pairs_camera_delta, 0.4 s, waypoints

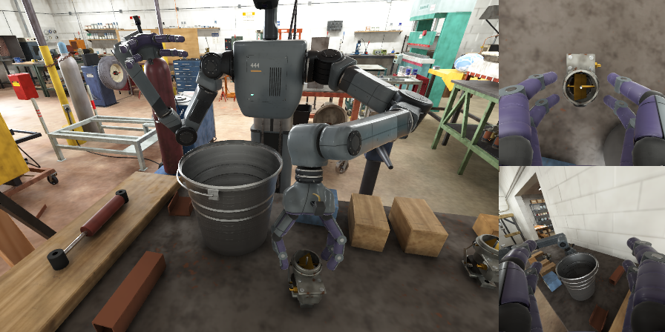R -290 -354 755, 52 46 -72, -85 37 -38, 151, tips 22 -87 176, 22 87 176, -22 87 176, -22 -87 176. L 129 210 561, -1 99 11, -100 -1 0, 84, tips 23 52 176, 22 -51 176, -22 -51 176, -22 51 176. Camera 558, -1 -88 -48

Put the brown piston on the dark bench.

R: position x=+0 y=+0 z=+0 | L: position x=-9 y=-147 z=-55 rotation rx=-0.7 ry=+2.7 rz=+2.8 grip=+13 thumb thumb_x=+0 thumb_y=+7 thumb_z=-1 index index_x=+0 index_y=-7 index_z=-1 middle middle_x=+0 middle_y=-8 middle_z=+0 ring ring_x=+0 ring_y=+8 ring_z=+0
